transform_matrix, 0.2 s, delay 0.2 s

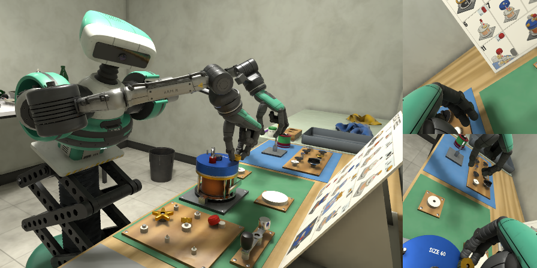R 632 -11 117, 0 -1 -100, 28 96 -1, 14, tips 15 32 124, 23 60 125, 5 61 124, -10 43 56, -22 41 51. L 636 235 132, 0 0 -100, -100 -9 0, 29, tips 15 -24 124, 24 -69 125, 6 -69 125, -10 -40 66, -22 -40 59. Base. Camera 923 -683 356, -49 83 -25, 85 52 5
right matrix: -0.959 0.284 0.003 0.632 0.284 0.959 -0.012 -0.011 -0.007 -0.011 -1.000 0.117; gripper: 0.014; thumb: 0.015 0.032 0.124; index: 0.023 0.060 0.125; middle: 0.005 0.061 0.124; ring: -0.010 0.043 0.056; little: -0.022 0.041 0.051
left matrix: 0.086 -0.996 0.002 0.636 -0.996 -0.086 0.001 0.235 -0.001 -0.002 -1.000 0.132; gripper: 0.029; thumb: 0.015 -0.024 0.124; index: 0.024 -0.069 0.125; middle: 0.006 -0.069 0.125; ring: -0.010 -0.040 0.066; little: -0.022 -0.040 0.059
base: 0.000 0.000 0.000

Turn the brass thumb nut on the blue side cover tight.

right matrix: -0.439 0.899 -0.003 0.633 0.899 0.439 -0.007 -0.009 -0.005 -0.006 -1.000 0.117; gripper: 0.000; thumb: 0.018 0.064 0.109; index: 0.021 0.045 0.119; middle: 0.005 0.045 0.117
left matrix: 0.086 -0.996 0.001 0.637 -0.996 -0.086 0.001 0.235 -0.001 -0.002 -1.000 0.132; thumb: 0.015 -0.024 0.125; middle: 0.006 -0.069 0.126; little: -0.021 -0.039 0.058
